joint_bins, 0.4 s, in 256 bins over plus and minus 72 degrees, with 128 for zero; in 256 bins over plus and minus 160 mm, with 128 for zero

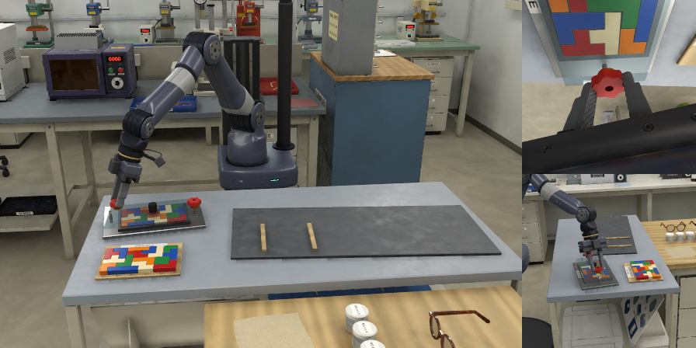R joints 37 47 66 -14 49 -144, 528 -402 79, 14 -33 -93, 91 40 0, 34. Torso joints 424. Base. Camera 1923 -145 716, -92 10 -38, 11 99 0

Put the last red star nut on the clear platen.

130 131 122 129 130 124 65 128 128 128 128
